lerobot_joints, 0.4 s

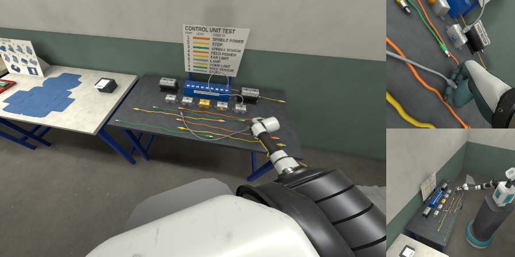R joints -1 39 72 21 -41 12, 400 -583 -1, -7 -20 -98, 96 -28 -1, 11, tips 18 29 107, 18 65 108, 6 43 74, -10 40 66, -22 39 60. Torso joints 438. Base. Head -18 55. Camera 60 -29 730, 54 -18 -82, -32 -95 0
{"j1.pos": -0.6, "j2.pos": 39.0, "j3.pos": 72.1, "j4.pos": 20.6, "j5.pos": -40.8, "j6.pos": 11.6, "grip.pos": 11, "thumb_x.pos": 17.8, "thumb_y.pos": 28.6, "thumb_z.pos": 106.6, "index_x.pos": 17.6, "index_y.pos": 65.1, "index_z.pos": 107.5, "middle_x.pos": 6.3, "middle_y.pos": 43.3, "middle_z.pos": 74.4, "ring_x.pos": -9.8, "ring_y.pos": 40.1, "ring_z.pos": 66.0, "little_x.pos": -21.6, "little_y.pos": 39.3, "little_z.pos": 59.6, "t1.pos": 438.2, "forward.pos": 0.0, "left.pos": 0.0, "turn_left.pos": 0.0, "pan.pos": -18.5, "tilt.pos": 55.0}

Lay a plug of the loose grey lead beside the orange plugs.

{"j1.pos": -0.3, "j2.pos": 38.8, "j3.pos": 71.7, "j4.pos": 20.5, "j5.pos": -40.6, "j6.pos": 11.4, "grip.pos": 4, "thumb_x.pos": 17.8, "thumb_y.pos": 33.6, "thumb_z.pos": 106.6, "index_x.pos": 18.6, "index_y.pos": 60.1, "index_z.pos": 107.5, "middle_x.pos": 6.3, "middle_y.pos": 43.3, "middle_z.pos": 74.5, "ring_x.pos": -9.9, "ring_y.pos": 40.1, "ring_z.pos": 65.6, "little_x.pos": -21.4, "little_y.pos": 39.3, "little_z.pos": 59.6, "t1.pos": 438.2, "forward.pos": -0.1, "left.pos": -0.1, "turn_left.pos": 0.0, "pan.pos": -18.6, "tilt.pos": 55.0}
